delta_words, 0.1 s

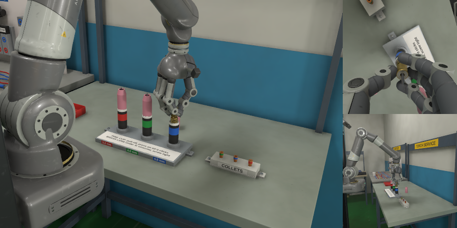R 27 419 977, 0 100 0, -87 0 -50, 15, tips 0 -16 175, 30 5 174, 0 23 179, -30 5 174. Camera 570, 1 41 91, 100 -3 0

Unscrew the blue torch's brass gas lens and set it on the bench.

R down 1 near 2 ccw 4 close 15t500516494i500499500m500475491r500499500
